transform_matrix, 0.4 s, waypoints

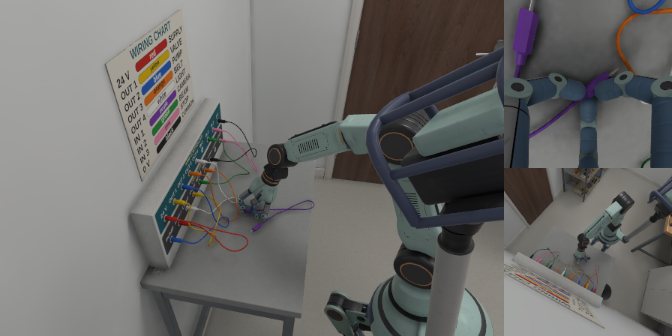R 487 -7 3, 34 21 -92, 84 -51 20, 10, tips 0 -12 132, 14 8 129, -9 6 132. Base. Camera 131 664 829, 35 -68 -64, -89 -45 -2
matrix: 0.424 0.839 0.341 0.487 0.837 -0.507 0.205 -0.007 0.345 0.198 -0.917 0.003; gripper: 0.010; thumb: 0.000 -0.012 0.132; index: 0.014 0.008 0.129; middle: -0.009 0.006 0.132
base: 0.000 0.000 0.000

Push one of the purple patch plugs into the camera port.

matrix: 0.426 0.839 0.339 0.481 0.837 -0.507 0.205 -0.011 0.344 0.197 -0.918 0.037; gripper: 0.000; thumb: 0.000 -0.008 0.130; index: 0.014 0.008 0.131; middle: -0.004 0.001 0.128
